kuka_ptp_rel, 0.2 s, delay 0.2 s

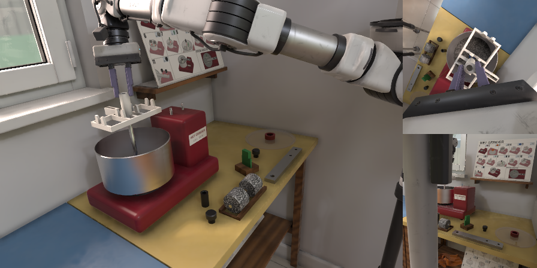R joints -25 112 98 51 78 109 -139, 868 36 344, -11 23 -97, 90 44 0, 25. Torso joints 644. Base. Camera 447 638 498, 31 -87 -38, -95 -30 -8

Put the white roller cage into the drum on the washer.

PTP_REL {A1 -0.54, A2 -0.56, A3 0.21, A4 1.49, A5 0.25, A6 -0.85, A7 -0.41}
GRIP(0.0)
